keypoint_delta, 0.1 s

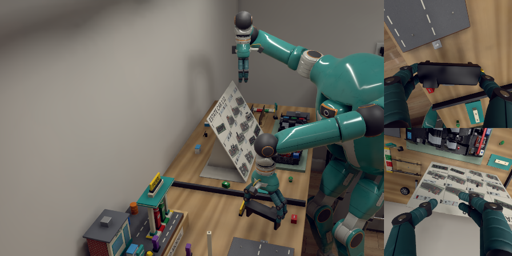R 185 558 1547, 0 100 1, -8 1 -100, 40, tips 0 -29 145, 12 28 147, -12 28 147. L 184 798 970, 0 100 1, -75 -1 66, 105, tips 0 63 146, 12 -60 147, -12 -59 147. Base. Camera 1688, -3 46 89, 100 6 0

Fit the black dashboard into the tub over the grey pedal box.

R500500500500500496501499505t500500500i500500500m500500500 L518485549509500487491500512t500469501i500524501m500525500 B500500500
